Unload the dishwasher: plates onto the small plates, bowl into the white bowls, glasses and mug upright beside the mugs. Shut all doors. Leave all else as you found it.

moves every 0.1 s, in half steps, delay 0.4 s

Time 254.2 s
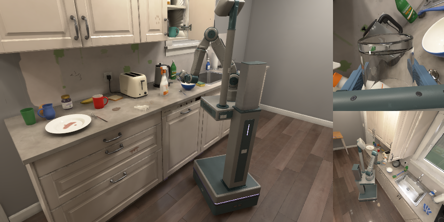C524 R526600681458515590566573519076e580510628

R501396558464500566500
R501388553464502566500
R499382546464504566500
R500376542465506564500
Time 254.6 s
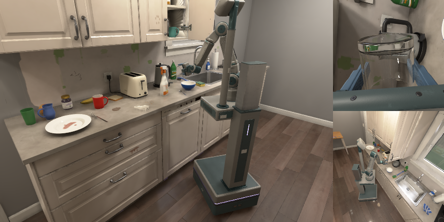C524 R527581698447517583520598493076e605499629

R499372538467508565500
R499368534465506564500
R501366528466506562500
R501364522466506560500
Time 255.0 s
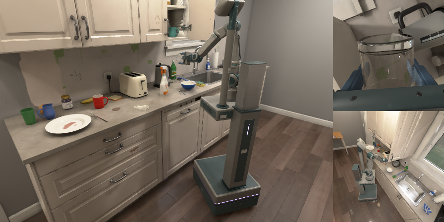C524 R527557708442512580474591468076e620496622

R501366515466506560500
R500372511467504558500
R502384505468504555500
R503404499473502548500
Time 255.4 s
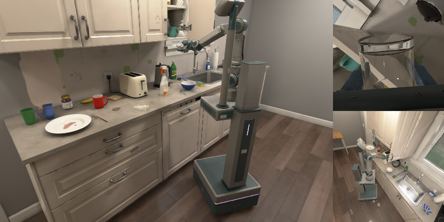C524 R527529714441507581438560450076e628496616

R500424494478502539500
R502446494485502531500
R501464496490502522500
R501480498494500513500
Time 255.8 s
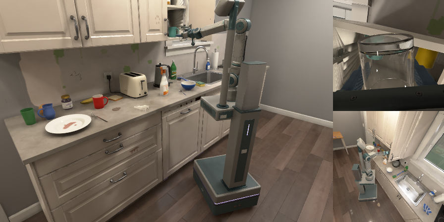C524 R528506715441503581421519442076e631496613

hold
R502498501500500500500
R502500501
R497502503
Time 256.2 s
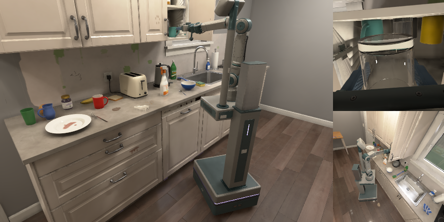C524 R528497714441500581419500441076e631496612

R480504516
R462506531501500498500
R449510544
R446512547501500498500
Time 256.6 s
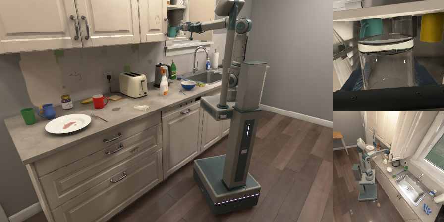C524 R528497714441500581419500441076e631496612

R446510547501500498500
R446508547501500498500
R446508547499500497500
R449510544499500497500
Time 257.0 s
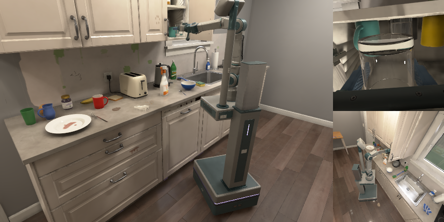C524 R518499722442501581419501442076e622496621

R458510534501500498500
R472512524
R485512514
R495512509
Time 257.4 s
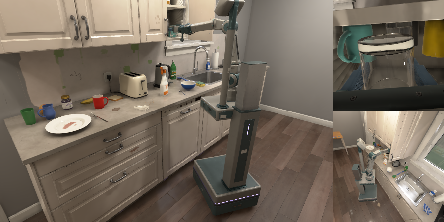C524 R507501732442502581419502442076e611498631

R499508504
hold
hold
R502500501500500500515
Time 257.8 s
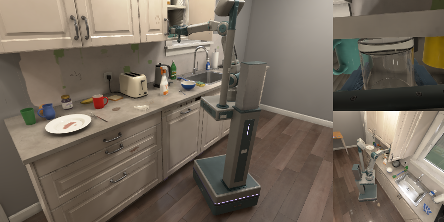C524 R502504736442502581419503442076e607500634

hold
hold
hold
hold
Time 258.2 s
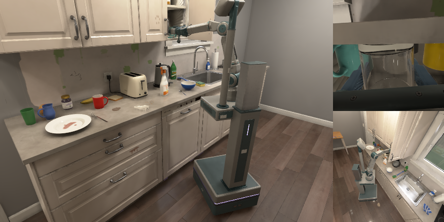C524 R502505736442502581419503442076e607500635

hold
R521496476
R545494450
R562490431498498499500
R561502428495496496500
R550542429485488488500
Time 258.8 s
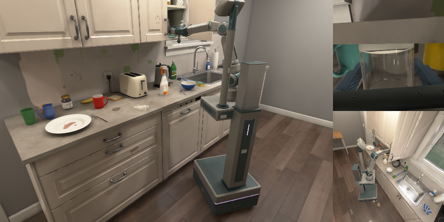C524 R502505736442502581419503442091e607500635

R541582425475478481500
R536606426467466484500
R531618430463460491460
R534628438461460497460
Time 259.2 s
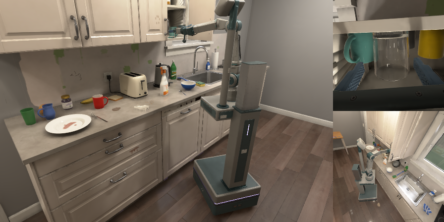C524 R514505722440505580420503440091e618497624

R542630445463464504460
R558622455469472510460
R575612467474482514460
R591598483481488519486
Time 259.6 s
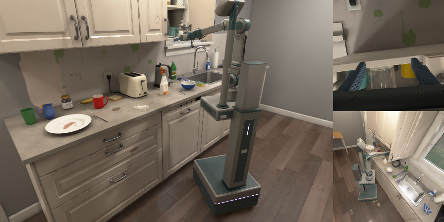C524 R522530706423530556440492421053e631496613

R602582498488492523500
R616556515493496527500
R624530526497496527500
R628498534503496527500
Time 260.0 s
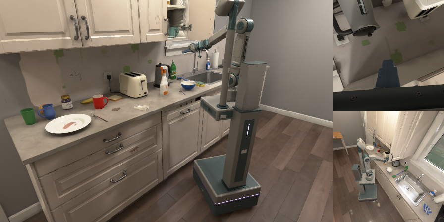C524 R535550699413531539453473416000e633496612

R626472540510498525500
R617444541514494522500
R609424540516488520500
R597404538520480522500
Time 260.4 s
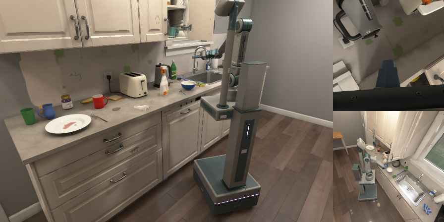C524 R559560702407515535462462416000e632496615

R584392533521474524500
R561386525518474521500
R539388516513480517500
R519400507507488511500
